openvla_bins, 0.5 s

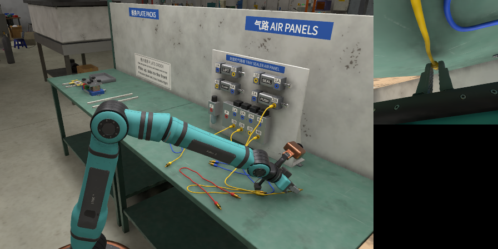R 434 259 1167, 76 51 40, -20 -40 90, 12. Base. Camera 1597, 0 -91 -41

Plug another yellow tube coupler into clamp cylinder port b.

81 65 85 128 118 124 1 128 128 128
